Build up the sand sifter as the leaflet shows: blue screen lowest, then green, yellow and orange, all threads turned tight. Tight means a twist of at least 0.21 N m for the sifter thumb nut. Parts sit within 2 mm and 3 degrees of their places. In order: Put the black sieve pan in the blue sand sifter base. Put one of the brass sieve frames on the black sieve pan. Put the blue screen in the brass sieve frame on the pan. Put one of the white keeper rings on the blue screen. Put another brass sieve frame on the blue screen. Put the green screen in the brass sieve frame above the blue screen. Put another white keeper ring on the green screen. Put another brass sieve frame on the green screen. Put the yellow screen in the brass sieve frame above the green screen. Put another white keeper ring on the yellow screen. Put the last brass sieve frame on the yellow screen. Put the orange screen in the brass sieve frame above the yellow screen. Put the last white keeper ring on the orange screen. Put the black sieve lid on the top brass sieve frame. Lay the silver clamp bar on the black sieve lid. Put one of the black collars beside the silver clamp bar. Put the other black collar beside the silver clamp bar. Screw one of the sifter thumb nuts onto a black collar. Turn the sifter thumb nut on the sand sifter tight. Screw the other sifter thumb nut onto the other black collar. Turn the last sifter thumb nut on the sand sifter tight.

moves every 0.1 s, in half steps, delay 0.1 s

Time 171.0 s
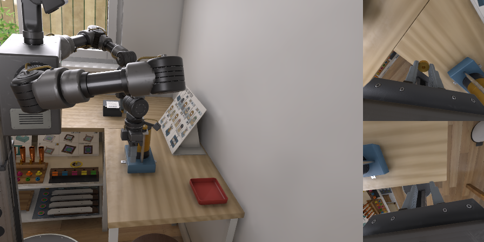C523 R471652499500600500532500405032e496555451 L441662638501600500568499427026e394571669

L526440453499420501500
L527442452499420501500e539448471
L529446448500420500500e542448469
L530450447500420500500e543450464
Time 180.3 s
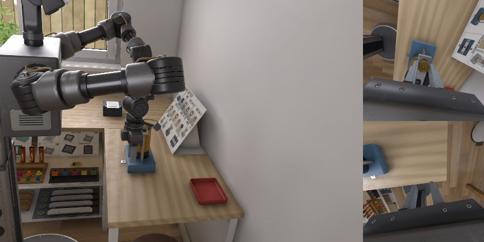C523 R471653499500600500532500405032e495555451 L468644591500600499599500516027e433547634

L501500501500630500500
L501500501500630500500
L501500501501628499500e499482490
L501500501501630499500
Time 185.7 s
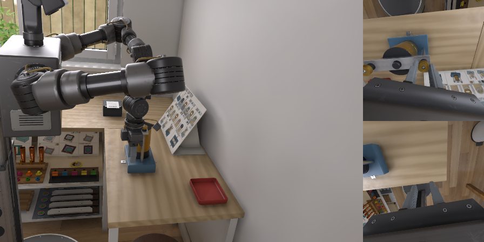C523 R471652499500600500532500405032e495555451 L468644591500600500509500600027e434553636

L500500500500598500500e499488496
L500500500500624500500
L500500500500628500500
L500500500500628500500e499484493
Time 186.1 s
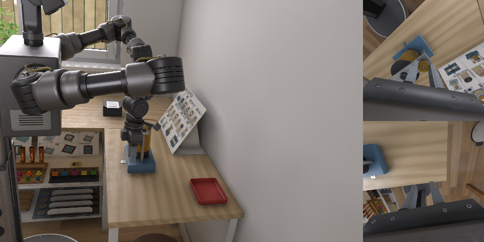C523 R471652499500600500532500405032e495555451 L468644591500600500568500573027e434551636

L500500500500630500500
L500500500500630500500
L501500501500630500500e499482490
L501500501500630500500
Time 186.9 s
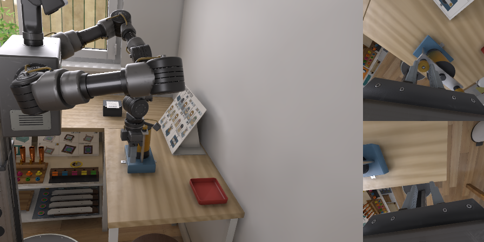C523 R471653499500600500532500405032e495555451 L468644591500600500556500417027e433545632

L501500501500630500500e498482491
L501500501499630499500
L503500500499630499500
L501500499500630500500e502498496
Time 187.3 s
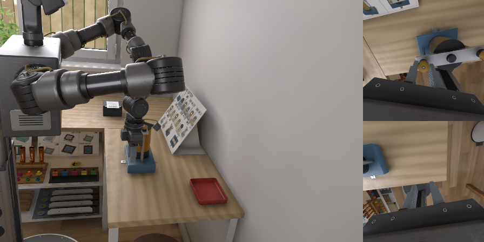C523 R471652499500600500532500405032e495555451 L468644591500600500471500404027e433542631

L500500500500630500500
L500500500500630500500
L500500500500630500500
L500500500500630500500e501506504
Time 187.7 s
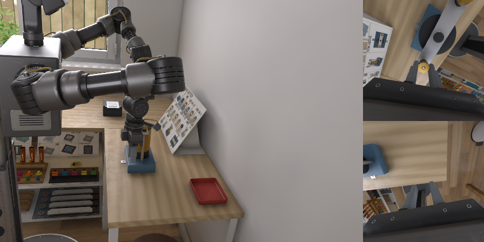C523 R471653499500600500532500405032e495555451 L468644591499600500412499453025e433541630

L500500500500630500500
L501500501500630500500
L501500501500622500510
L501500501500580500508
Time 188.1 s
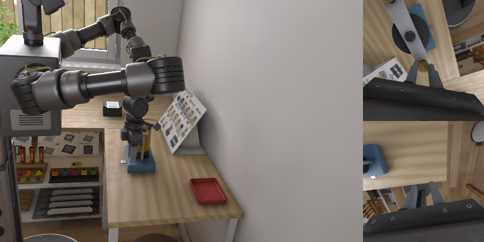C523 R471652499500600500532500405032e495555451 L468644591500600500413500550025e434541629

hold
hold
L499500499500492500500
L499500499500450500500e500500500
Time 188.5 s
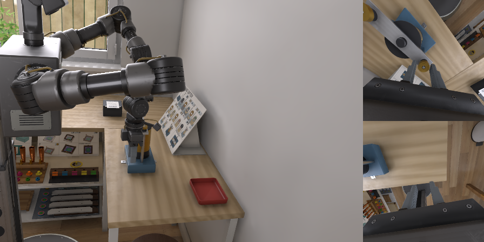C523 R471653499500600500532500405032e495555451 L469644591500600500428500569033e433540629

L499500499500404500500
L500500500500376500500
L500500500500370500500
L499500501500370500500e499516511
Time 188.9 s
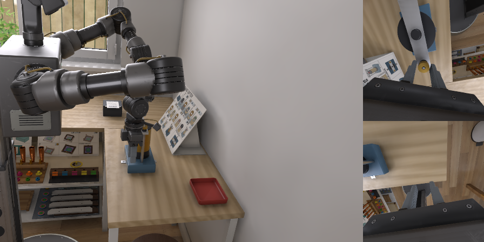C523 R471653499500600500532500405032e495555451 L468644591500600500401500511033e434542630

L499500501500370500500
L500500500500370500500
L500500500500370500500e501514510
L500500500500370500500
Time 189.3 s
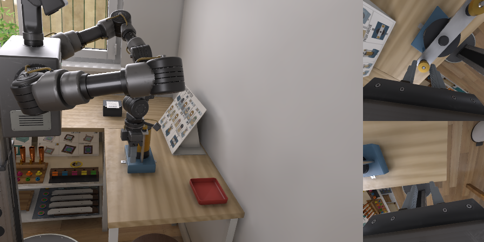C523 R471652499500600500532500405032e495555451 L468644591499600500429499429033e433545632

L500500500500372500500
L499500499500370500500
L499500499500370500500e501512504
L500500500500370500500
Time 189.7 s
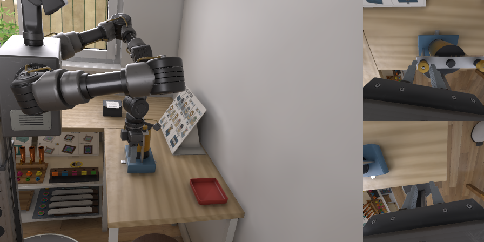C523 R471653499500600500532500405032e495555451 L468644591500600499511499401033e434549635

L500500500500370500500
L500500500500370500500
L500500500501370501500e503512503
L500500500501370501500
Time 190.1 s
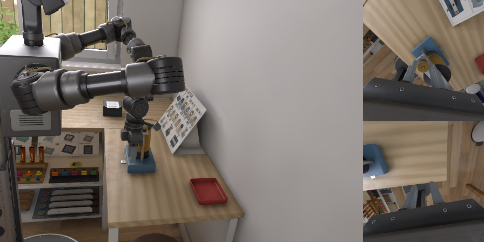C523 R471653499500600500532500405032e495555451 L468644591500600499585499447033e434552636

L499500499500372500500e500492494
L500500500500370500500e499488496
L500500500500370500500
L500500500500372500500
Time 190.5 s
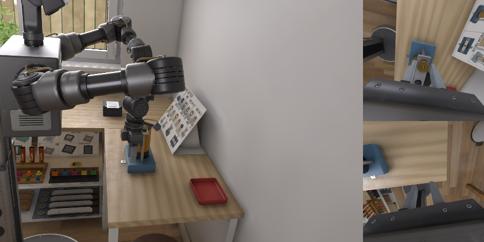C523 R471652499500600500532500405032e495555451 L468644591500600500594500534033e434551636

L499500501500370500500e500500500
L500500500500370500500e499488496
L500498500500380500483
L499500499500420500500
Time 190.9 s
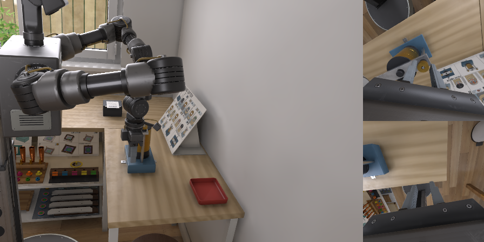C523 R471653499500600500532500405032e495555451 L468644591500600500543500590033e434552636

L500500500500466500500
hold
hold
hold
L500500500500550500500e499490499
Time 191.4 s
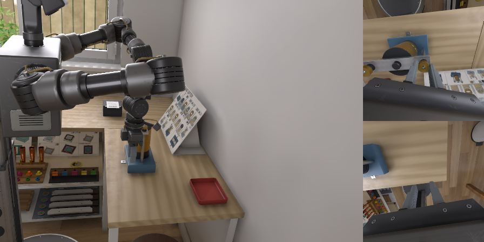C523 R471652499500600500532500405032e495555451 L468644591500600501509499600027e434552636

L500500500500600500500
L500502500500626500500e498482494
L500502500500628500500
L500502500500628500500
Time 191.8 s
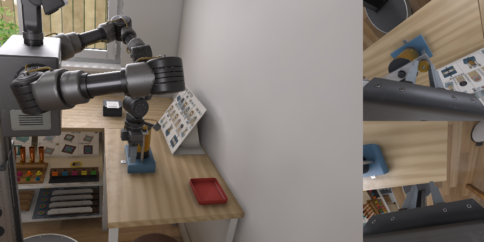C523 R471653499500600500532500405032e495555451 L468644591500600500559500581027e434550635

L500502500500630500500e499484493
L500502500500630500500
L500502500500630500500
L501502501500630500500e499484490
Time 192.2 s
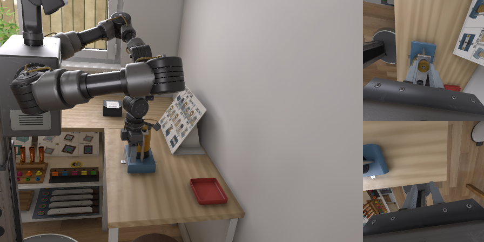C523 R471652499500600500532500405032e495555451 L468644591500600500600500505027e434547634

L501502501500630500500
L501502501501632499500
L501502501501630499500
L501502501500630500500e499482487
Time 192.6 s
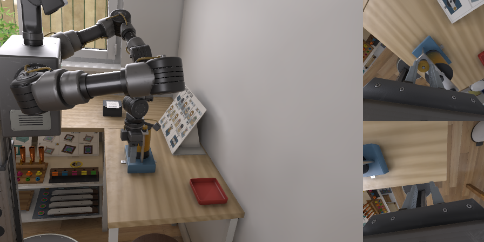C523 R471652499500600500532500405032e495555451 L468644591500600500565500424027e433544632

L501502501500630500500
L501502501500630500500
L500502500500630500500e501500499
L501502499500630500500
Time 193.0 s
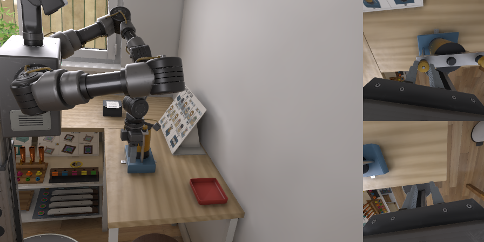C523 R471652499500600500532500405032e495555451 L468644591500600500482500402027e433541630

L501502499500628500500
L501502499500628500500e503506500
L501502499500630500500
L501502499499630499500
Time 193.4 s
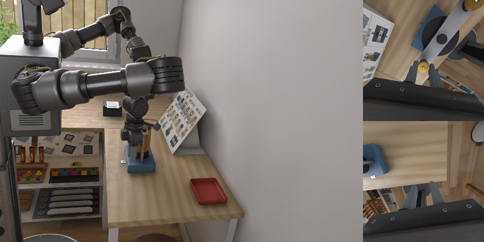C523 R471652499500600500532500405032e495555451 L468644591499600500412500453027e434541629

L501502499499630499500e499498501
L500502500500630500500e501510507
L500502500500622500510
L500500500500580500506
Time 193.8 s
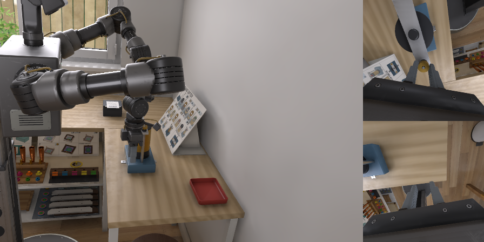C523 R471652499500600500532500405032e495555451 L468644591500600500408500540027e433541630

L500500500500534500500
hold
L500500500500492500500
L500500500500450500500
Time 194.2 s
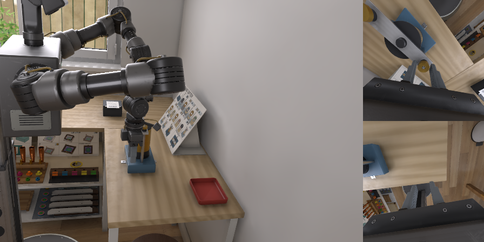C523 R471653499500600500532500405032e495555451 L468644591500600500428500569033e433541630

L500500500500404500500
L500500500500378500500
L500500500500370500500e501516510
L499500499500370500500
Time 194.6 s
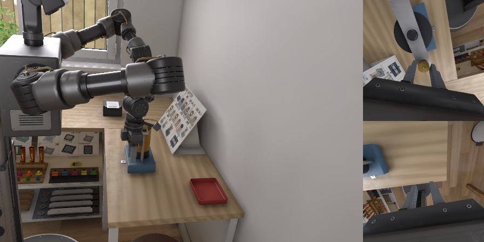C523 R471652499500600500532500405032e495555451 L468644591500600500403500523033e434544631

L499500499500370500500
L500500500500370500500e501514507
L500500500500370500500
L500500500500370500500
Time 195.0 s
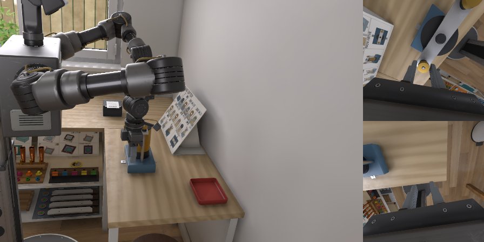C523 R471652499500600500532500405032e495555451 L468644591500600500422500438033e434547633

L500500500500370500500e499514508
L500500500500370500500
L499500499500372500500
L499500499500372500500
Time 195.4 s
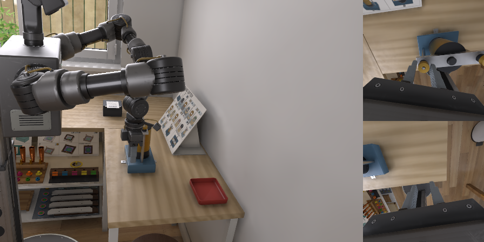C523 R471653499500600500532500405032e495555451 L468644591500600500501500400033e434550635

L500500500500370500500e501510504
L500500500500368500500
L500500500500370500500e499492499
L500500500500372500500
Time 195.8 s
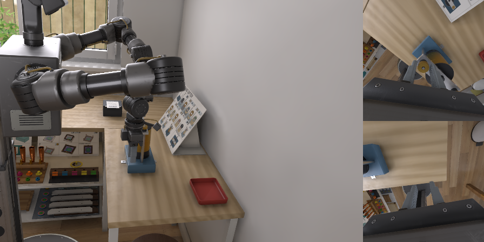C523 R471652499500600500532500405032e495555451 L468644591500600499579500438033e434553636

L500498500500370500500e500498497
L500500500500370500500
L500500500500372500500e502492493
L500500500500370500500e500490494
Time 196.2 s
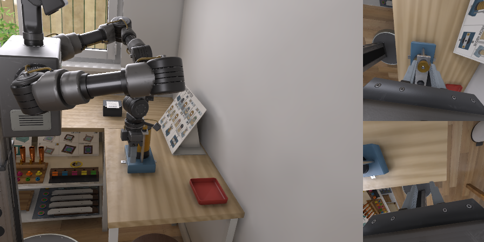C523 R471653499500600500532500405032e495555451 L468644591501600500597499523033e434553636

L499498499500370500500
L497500500499370501500
L499500501499378501484e501512504
L500502503500420500500
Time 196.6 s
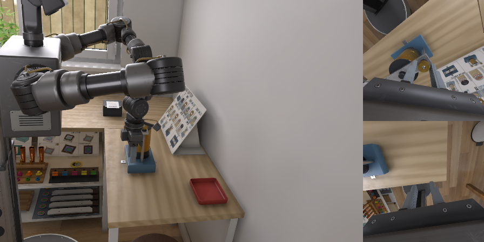C523 R471653499500600500532500405032e495555451 L468644591501600500553499585033e434553636

L500500500500466500500
hold
L500500500500508500500
L500500500500550500500
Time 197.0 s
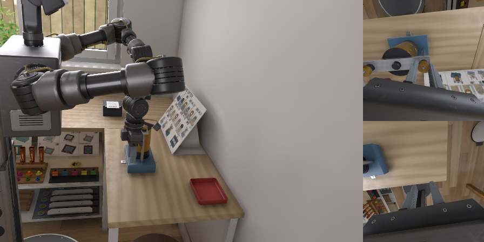C523 R471653499500600500532500405032e495555451 L468644591500600500508500600026e434554636

L500500500500596500500
L500500500500624500500e499484493
L500500500500630500500
L500500500500630500500
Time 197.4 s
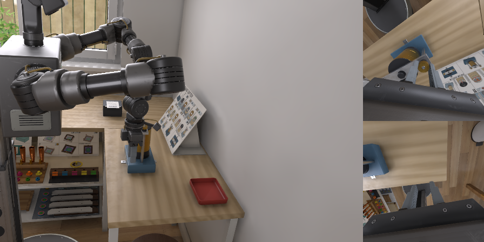C523 R471653499500600500532500405032e495555451 L468644591500600500559500581026e434552636

L500500500500630500500e499484493
L500500500501630499500
L500500500501630499500
L500500500500628500500e499482493
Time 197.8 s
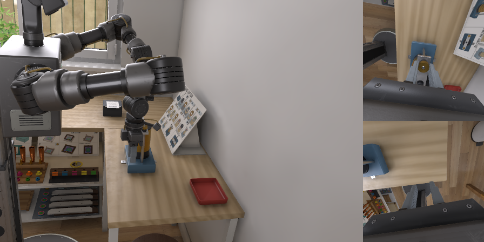C523 R471652499500600500532500405032e495555451 L468645591500600500600500504025e434549634

L500500500499630499500
L500500500499630499500
L500498500500632500500e498482491
L500498500500632500500
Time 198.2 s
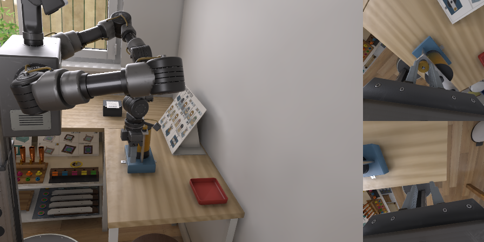C523 R471652499500600500532500405032e495555451 L468645591500600500574500433025e434546633

L500498500500630500500
L500498500500628500500e499482487
L500498500500630500500
L500498500500632500500
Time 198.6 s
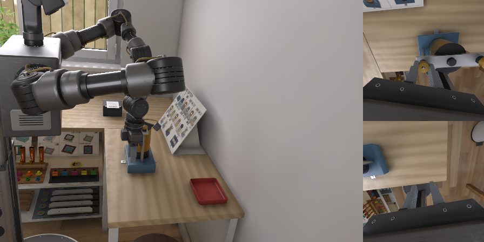C523 R471653499500600500532500405032e495555451 L468645591500600500493500400025e434543631

L500498500500630500500e500500500
L500498500500630500500
L500498500500630500500
L500498500500628500500e500500500
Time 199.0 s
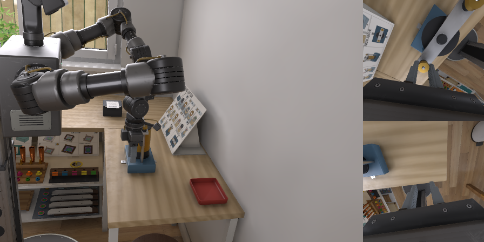C523 R471652499500600500532500405032e495555451 L468645591500600500411500453025e434542630

L500498500500630500500
L500498500500630500500
L500498500500622500510
L500498500500580500508
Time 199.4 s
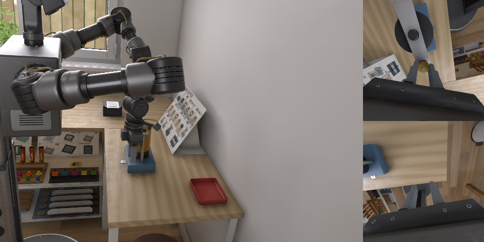C523 R471652499500600500532500405032e495555451 L468645591500600500408500540025e434541630

L500498500500534500500
hold
hold
hold
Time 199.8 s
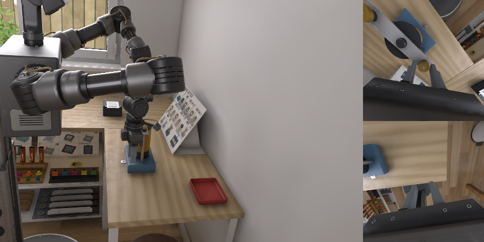C523 R471653499500600500532500405032e495555451 L468645591500600500428500569033e433540629

hold
L500500500500492500500
L500500500500452500500
L500500500500408500500
L500500500500382500500
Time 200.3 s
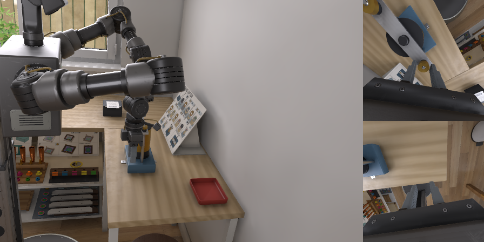C523 R471653499500600500532500405032e495555451 L468645591500600500415500553033e433541629

L500500500500374500500
L500500500500374500500e501512507
L500500500500376500500
L500500500500374500500
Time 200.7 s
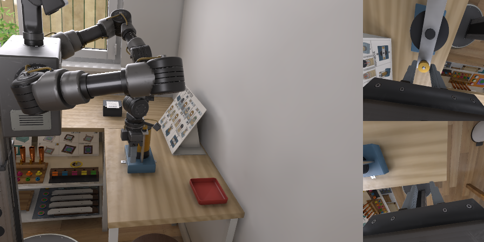C523 R471653499500600500532500405032e495555451 L468645591500600500402500481033e434544632

L499500499500376500500
L500498500500374500500e499512508
L500500500500374500500
L500500500500374500500
